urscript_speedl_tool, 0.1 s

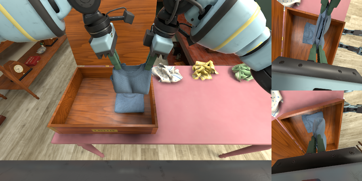R 45 263 321, -26 97 0, -1 -1 -100, 6. L -66 263 323, 25 97 0, -1 1 -100, 7. Base. Head 0 52. Camera 537, 0 79 62, 100 0 0

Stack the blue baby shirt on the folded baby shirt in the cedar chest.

speedl(in_tool([0.000, 0.000, 0.000, 0.00, 0.00, 0.00]), a=5) # right
rq_move(238) # right
speedl(in_tool([0.000, 0.000, 0.000, 0.00, 0.00, 0.00]), a=5) # left
rq_move(239) # left
set_base([0.000, 0.000, 0.00])
set_head([0.00, 0.00])
